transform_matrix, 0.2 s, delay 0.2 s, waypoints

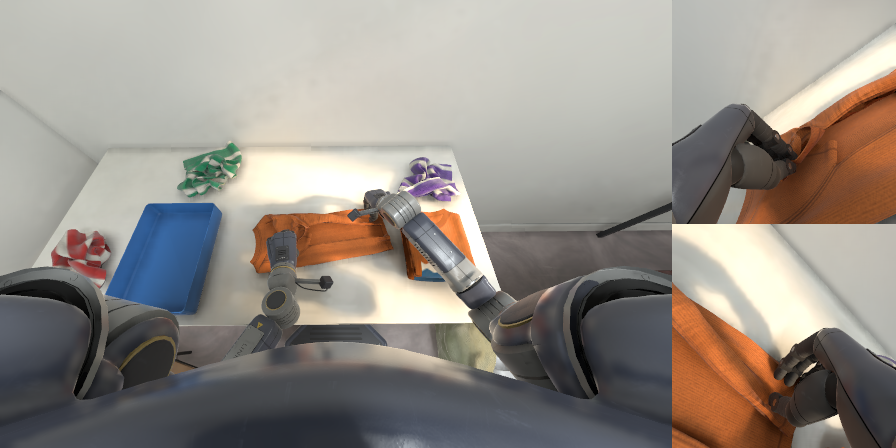R 473 -113 19, 0 0 -100, 98 18 0, 15, tips 15 31 124, 21 61 125, 4 61 125, -12 56 121, -28 58 109. L 368 131 41, 52 8 -85, -84 -12 -53, 0, tips 15 -42 124, 22 -50 126, 5 -48 126, -13 -47 122, -28 -49 109. Base. Head 0 62. Camera 96 0 661, 47 0 -88, 0 -100 0
right matrix: -0.182 0.983 0.002 0.473 0.983 0.182 -0.004 -0.113 -0.004 0.002 -1.000 0.019; gripper: 0.015; thumb: 0.015 0.031 0.124; index: 0.021 0.061 0.125; middle: 0.004 0.061 0.125; ring: -0.012 0.056 0.121; little: -0.028 0.058 0.109
left matrix: 0.146 -0.839 0.524 0.368 -0.989 -0.123 0.079 0.131 -0.002 -0.530 -0.848 0.041; gripper: 0.000; thumb: 0.015 -0.042 0.124; index: 0.022 -0.050 0.126; middle: 0.005 -0.048 0.126; ring: -0.013 -0.047 0.122; little: -0.028 -0.049 0.109
base: 0.000 0.000 0.000
head: -0.001 1.081

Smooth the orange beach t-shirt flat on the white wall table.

right matrix: -0.175 0.985 0.004 0.473 0.985 0.175 -0.004 -0.113 -0.004 0.003 -1.000 0.018; index: 0.021 0.062 0.125; middle: 0.004 0.062 0.125; little: -0.027 0.059 0.109
left matrix: 0.148 -0.837 0.527 0.363 -0.989 -0.125 0.079 0.129 0.000 -0.533 -0.846 0.037; thumb: 0.020 -0.079 0.103; index: 0.018 -0.028 0.115; middle: 0.005 -0.037 0.120; little: -0.027 -0.049 0.109
base: 0.001 0.000 0.000
